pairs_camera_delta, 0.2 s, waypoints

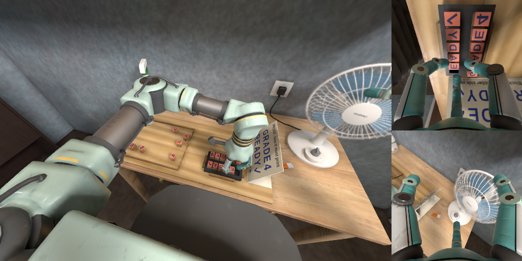R 419 -66 278, -11 -38 92, 99 6 14, 142, tips 0 -82 147, 71 41 147, -71 41 147. L 140 131 538, 1 69 73, -23 -71 67, 34, tips 0 26 147, 22 -13 147, -20 -12 146. Base. Head 16 47. Camera 547, 0 -68 -73

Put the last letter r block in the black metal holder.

R: position x=+0 y=+0 z=+0 | L: position x=-37 y=-34 z=+14 rotation rx=+0.0 ry=+2.2 rz=+2.5 grip=+3 thumb thumb_x=+0 thumb_y=+1 thumb_z=-1 index index_x=+1 index_y=+0 index_z=-1 middle middle_x=-2 middle_y=-1 middle_z=+0 | base forward=+0 left=+0 turn_left=+0.0
